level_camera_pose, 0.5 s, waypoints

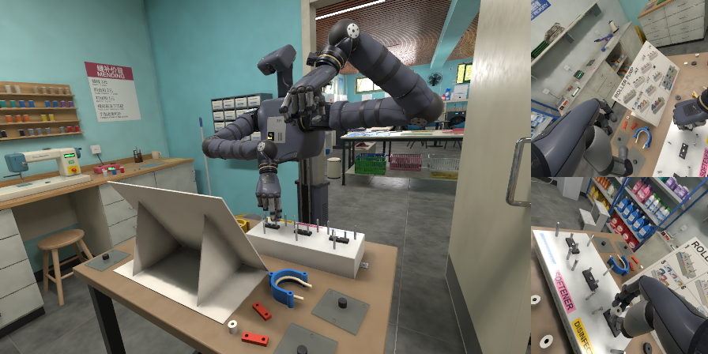R 11 312 721, 0 100 1, -1 1 -100, 10, tips 15 33 124, 24 59 125, 6 58 125, -10 43 56, -22 42 51. L 92 33 596, -1 100 0, 90 1 44, 29, tips 16 -16 107, 16 -77 108, 6 -44 74, -10 -40 66, -21 -39 59. Base. Camera 415, -2 25 97, 100 7 0
R503578430500600501499501400010t500500500i500500500m500500500r500500500l500500500 L523508399499600500590501544029t500500500i500500500m500500500r500500500l500500500 B500500500

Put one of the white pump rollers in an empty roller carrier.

R503581430500600501499501400000t500511497i499495498m500495498r500499500l501499501 Lt501500500i499500500r500499499
